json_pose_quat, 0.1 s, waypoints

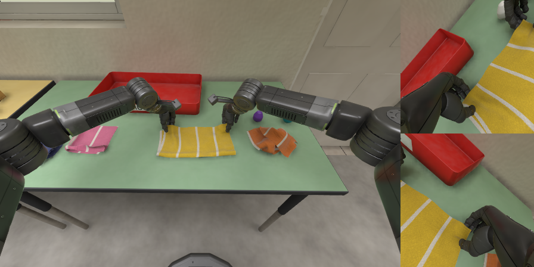R 622 -109 31, -14 4 -99, 99 8 -14, 23, tips 15 28 125, 21 66 126, 4 66 125, -13 66 122, -28 68 110. L 621 133 30, -13 4 -99, -94 31 14, 22, tips 15 -28 125, 21 -65 125, 4 -66 125, -13 -66 121, -27 -68 110. Base. Head 0 40. Camera 142 0 512, 68 0 -74, 0 -100 0
{"right": {"position": [0.622, -0.109, 0.031], "rotation": [0.067, -0.678, -0.731, 0.032], "gripper": 0.023, "thumb": [0.015, 0.028, 0.125], "index": [0.021, 0.066, 0.126], "middle": [0.004, 0.066, 0.125], "ring": [-0.013, 0.066, 0.122], "little": [-0.028, 0.068, 0.110]}, "left": {"position": [0.621, 0.133, 0.030], "rotation": [0.042, 0.583, -0.809, -0.056], "gripper": 0.022, "thumb": [0.015, -0.028, 0.125], "index": [0.021, -0.065, 0.125], "middle": [0.004, -0.066, 0.125], "ring": [-0.013, -0.066, 0.121], "little": [-0.027, -0.068, 0.110]}, "base": [0.000, 0.000, 0.000], "head": [0.001, 0.698]}

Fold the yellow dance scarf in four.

{"right": {"position": [0.638, -0.109, 0.035], "rotation": [0.061, -0.680, -0.730, 0.026], "gripper": 0.028, "thumb": [0.015, 0.024, 0.125], "index": [0.021, 0.070, 0.126], "middle": [0.004, 0.071, 0.126], "ring": [-0.013, 0.071, 0.122], "little": [-0.028, 0.073, 0.110]}, "left": {"position": [0.637, 0.129, 0.034], "gripper": 0.028, "thumb": [0.015, -0.024, 0.125], "index": [0.021, -0.070, 0.125], "middle": [0.004, -0.070, 0.125], "ring": [-0.013, -0.071, 0.121], "little": [-0.027, -0.073, 0.109]}, "base": [0.000, -0.001, 0.000], "head": [0.013, 0.698]}
